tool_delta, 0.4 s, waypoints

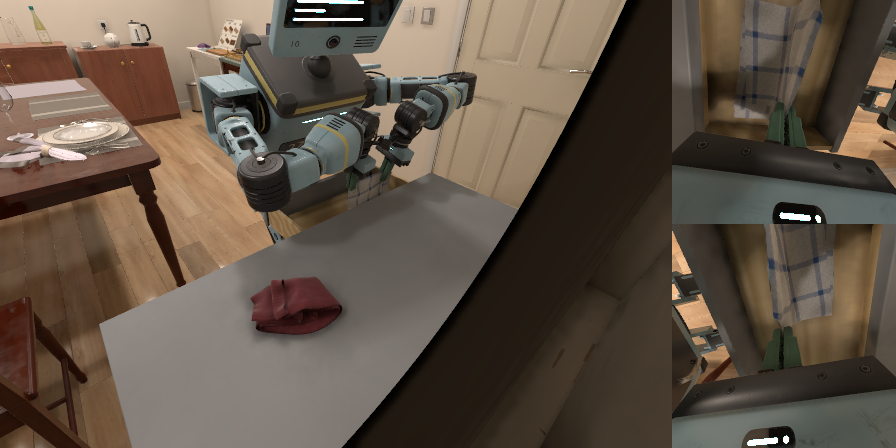R 56 455 836, -7 97 23, 67 22 -71, 3. L 162 464 916, -28 96 5, -60 -22 77, 3. Base. Camera 1253, 1 58 81, 100 -2 0

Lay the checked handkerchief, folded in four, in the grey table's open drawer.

R493461572515500500499 L488534564485499500497
